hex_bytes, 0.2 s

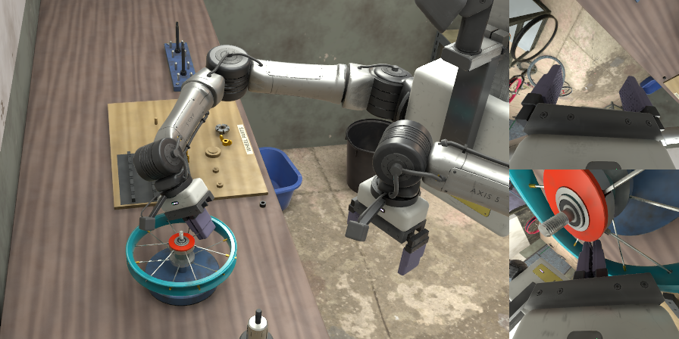R -61 894 998, 53 82 -22, -73 57 38, 2. L 230 690 748, 0 100 0, -64 0 77, 94. Base. Camera 1830, 3 60 80, 100 -5 0

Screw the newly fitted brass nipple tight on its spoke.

8007FC806684808885E6F800800800800800800000800800800
